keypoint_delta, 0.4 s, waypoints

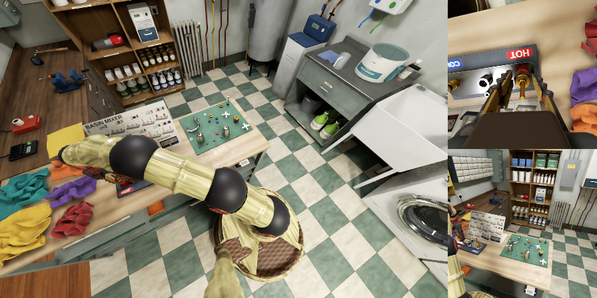R -563 781 264, 1 100 0, -94 1 -34, 47. Base. Camera 860, 1 86 50, 100 -1 0

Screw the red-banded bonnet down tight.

R500501499476500501523500500 B500500500
